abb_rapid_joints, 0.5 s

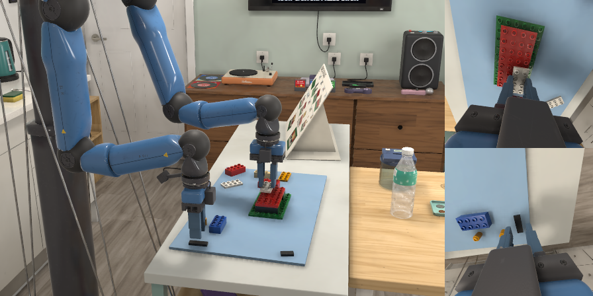R joints 1 -7 113 0 -105 -5, 389 -221 49, 0 0 -100, 6 -100 0, 30. L joints -18 15 89 0 -104 -72, 507 76 67, 0 0 -100, -100 0 0, 25. Torso joints 764. Base. Camera 783 -1384 700, -25 91 -33, 96 26 -2
T_ROB_R: MoveAbsJ [1.0,-7.2,112.7,0.0,-105.3,-4.5], vmax, fine, tool0;
T_ROB_R: g_MoveTo 29.8;
T_ROB_L: MoveAbsJ [-18.0,15.3,89.0,0.1,-104.0,-71.8], vmax, fine, tool0;
T_ROB_L: g_MoveTo 24.7;
Set_torso [763.9];
Set_base [0.0,0.0,0.0];

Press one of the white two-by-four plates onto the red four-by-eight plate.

T_ROB_R: MoveAbsJ [0.9,-7.1,112.6,-0.1,-105.2,-4.5], vmax, fine, tool0;
T_ROB_L: MoveAbsJ [-18.2,15.5,88.0,0.1,-103.2,-71.7], vmax, fine, tool0;
T_ROB_L: g_MoveTo 13.6;
Set_base [0.1,0.1,0.0];
